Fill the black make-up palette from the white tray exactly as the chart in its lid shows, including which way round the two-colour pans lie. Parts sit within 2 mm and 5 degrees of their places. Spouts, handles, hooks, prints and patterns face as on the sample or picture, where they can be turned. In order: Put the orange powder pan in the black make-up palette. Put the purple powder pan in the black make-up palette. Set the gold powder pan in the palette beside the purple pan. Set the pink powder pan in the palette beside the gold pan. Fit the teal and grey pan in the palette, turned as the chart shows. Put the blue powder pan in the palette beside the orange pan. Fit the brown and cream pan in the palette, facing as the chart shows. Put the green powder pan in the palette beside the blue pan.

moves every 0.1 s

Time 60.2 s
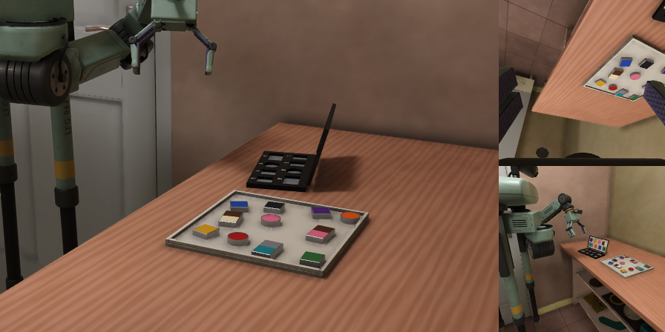C518 R466563586501588452600503506120e431564679

hold
B500499503
B501498510
B503496520
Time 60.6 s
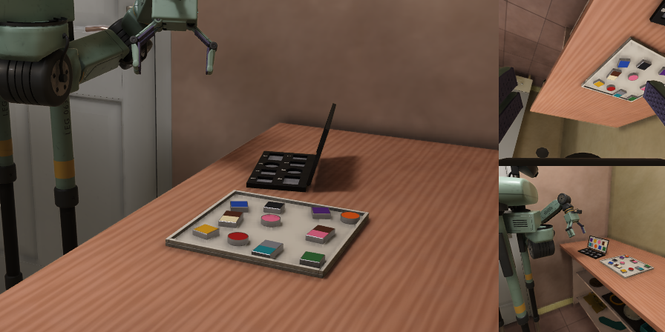C518 R467563587502588452600503508120e430564679

B505494530
B506493539
B507491547
B508489555
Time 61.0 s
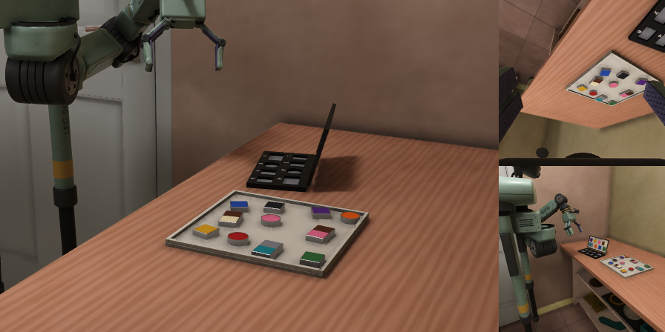C518 R471563596507587452598503519120e424564683

B509488562
B510487568
B510487571
B511486575
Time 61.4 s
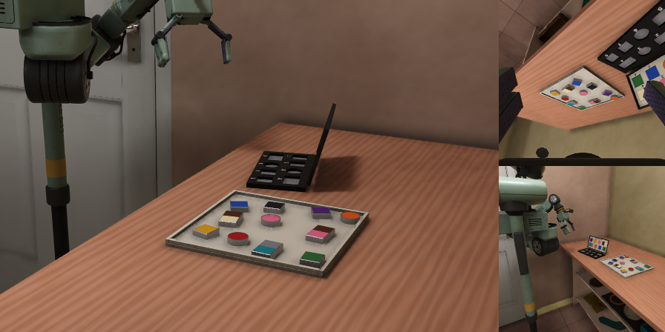C518 R475563612516587454592503538120e412564689

B512486577
B511486575
B511486575
B511486571
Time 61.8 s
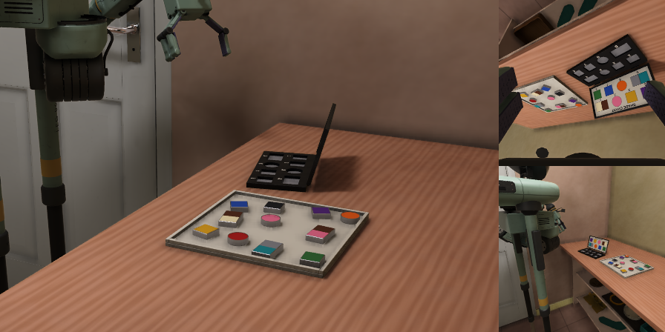C518 R477563632527587459581503559120e397564692

B510487567
B509488563
B508489559
B507490550
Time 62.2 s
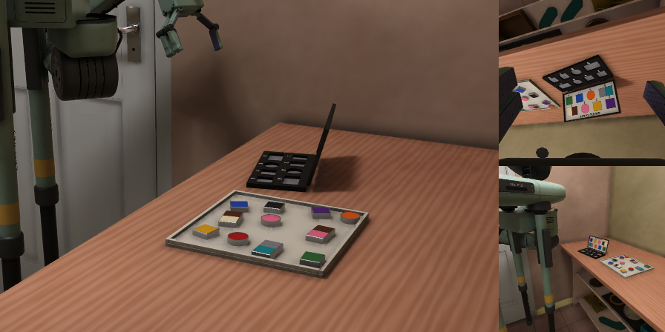C518 R473563650535587466566503575120e384564692

B506492543
B505494534
B504495525
B502497514
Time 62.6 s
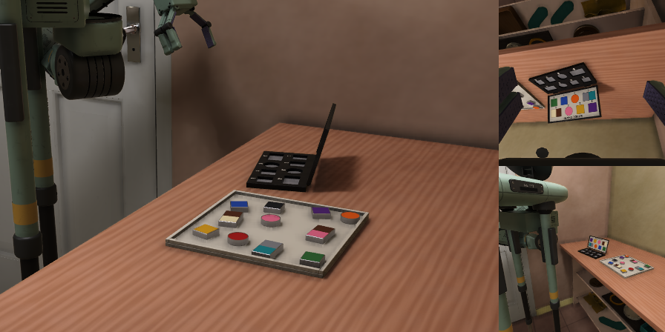C518 R471563658538587470559503581120e377564690

hold
hold
hold
hold
R500501500
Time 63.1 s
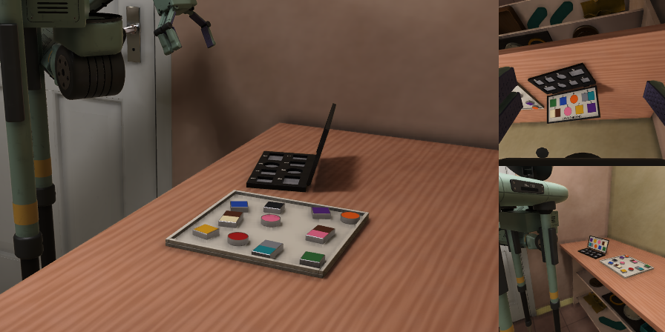C518 R471563658538588470559503581120e377564690

R500507500e500507500
R500515500e500515500
R500520500e500520500
R500522500e500522500
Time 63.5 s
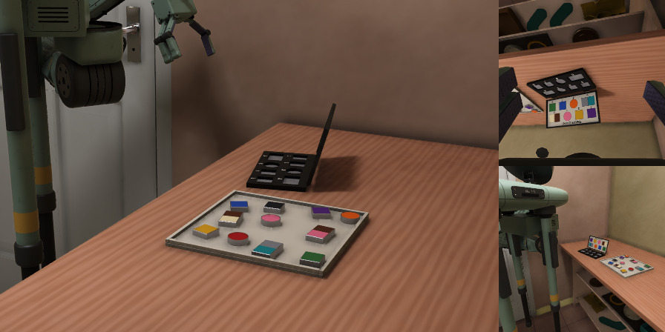C518 R471569658538588470559503581120e377570690

R500521500e500521500
R500515500e501516500
hold
hold
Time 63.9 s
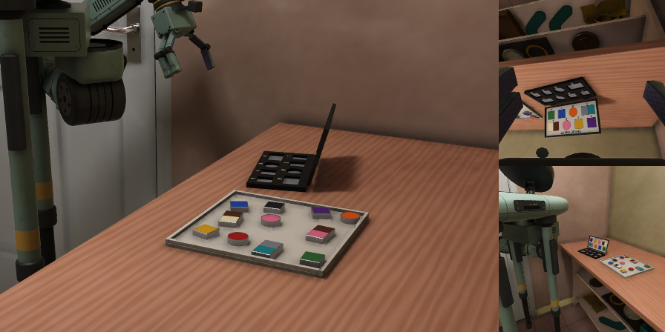C518 R471576658538588470559503581120e377577690

hold
hold
hold
hold
Re512514508
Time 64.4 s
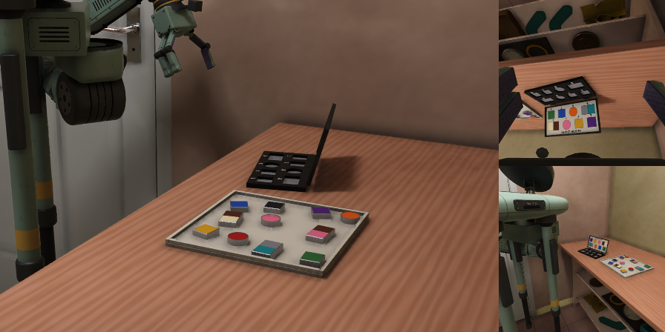C518 R471575658538588470559503581120e377576690

Re525526514
Re531529515
Re532527513
Re534527512
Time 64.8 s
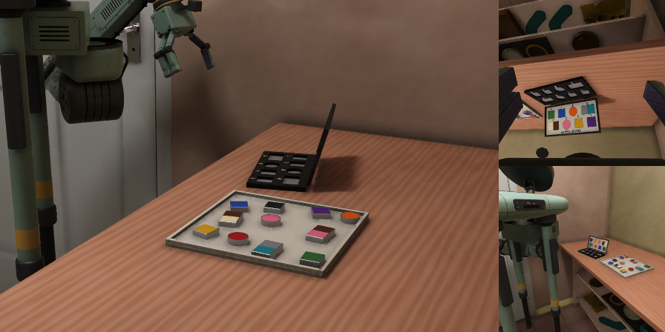C518 R471575658538587470559503581120e389588696

R501500500500500500460e533522509
R503501495500500500460e516507504
R506500488500500501460e495486500
R512500477503500501460e484462498
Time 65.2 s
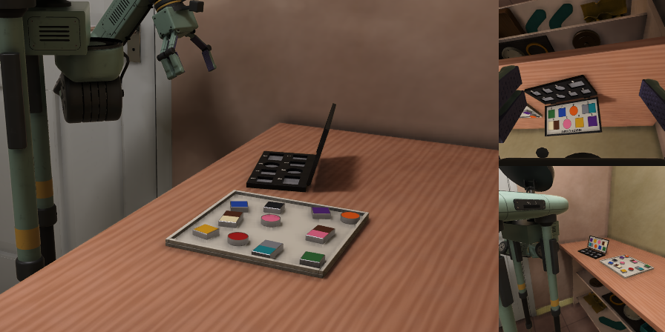C518 R472575656538588470558503581110e396591698

R518500467506500501460e486444497
R521500461511499501460e501435498
R523500457515498500460
R524500454516497498460
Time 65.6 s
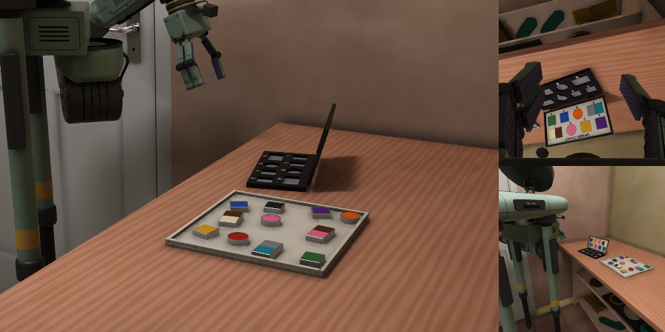C518 R481575639537592485557490582077e397564697

R525500454515498495462e545439494
R526500452511499493500e548446491
R526500452505500493500e556462491
R525500453499502495500e569484495
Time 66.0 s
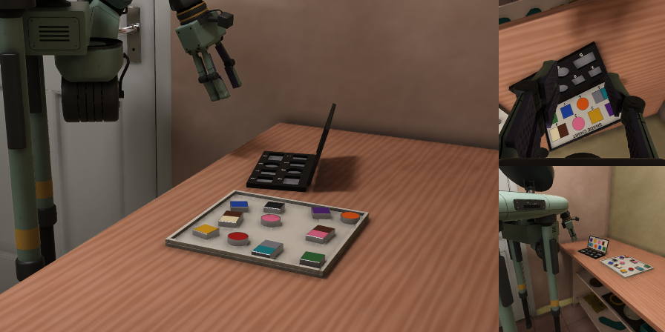C518 R491576619544590502553472580044e418540693

R526500452495503496500e579500496
R526500451493503498500e582508491
R525501451492503500500e578512484
R526501452493503501500e571511478
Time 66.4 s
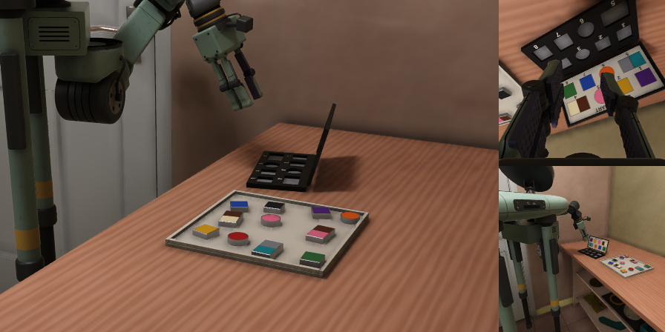C518 R501576600546589494556477580040e453541688

R526500452494503501500e562507473
R527500452494503500500e555506469
R528500452495502501500e552508466
R528501454496502502500e544505464
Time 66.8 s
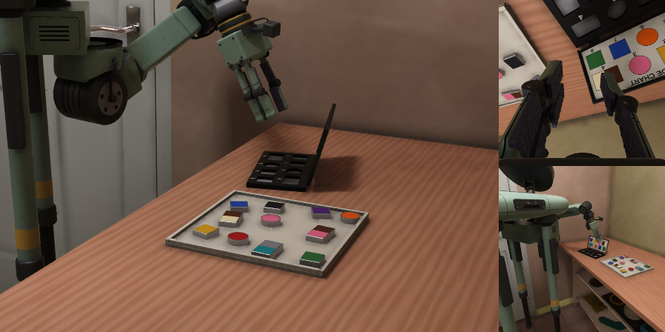C518 R514576577543589484559486579040e478544674

R529501453497502502500e545511460
R530503455499502506500e542509455
R530505457502502511500e536502450
R529506460505502514500e530497446
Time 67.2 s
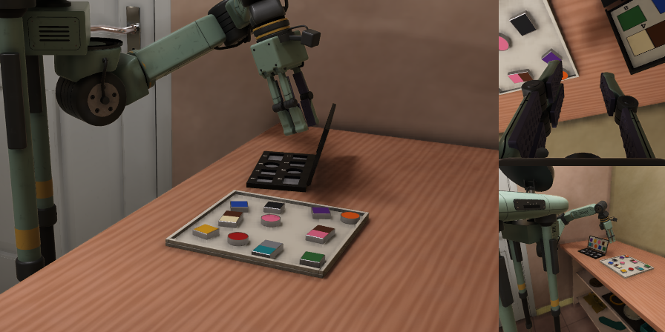C518 R526577557533593482563493578040e495546654

R528508464507501515500e525498444
R527510470508501515500e521501444
R527512472509501515500e518503442
R526516474508501513500e513502444
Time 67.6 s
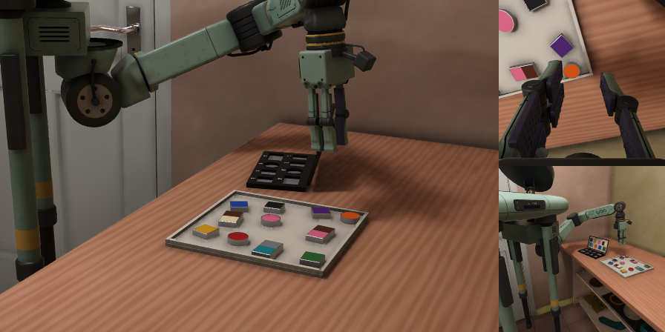C518 R538581543509599494565498576040e505546628

R526518475507501511500e510506446
R521518482505501507500e507509459
R515519488503500504500e504509474
R509515494e503507489
